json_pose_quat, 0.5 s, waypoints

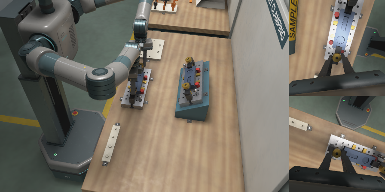R 496 -107 951, 0 -1 -100, -19 98 -1, 35. L 496 108 950, 0 0 -100, -93 -37 0, 34. Base. Camera 720 -1077 1936, -11 68 -72, 98 17 1
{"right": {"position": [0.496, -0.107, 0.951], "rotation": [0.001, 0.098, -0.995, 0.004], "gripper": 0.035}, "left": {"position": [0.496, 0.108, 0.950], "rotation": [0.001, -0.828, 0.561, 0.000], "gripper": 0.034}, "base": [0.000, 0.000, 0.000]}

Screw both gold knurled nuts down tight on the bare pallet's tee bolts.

{"right": {"position": [0.495, -0.107, 0.952], "rotation": [0.003, -0.103, -0.995, 0.003], "gripper": 0.000}, "left": {"position": [0.496, 0.109, 0.950], "rotation": [0.001, -0.828, 0.560, 0.000], "gripper": 0.000}}
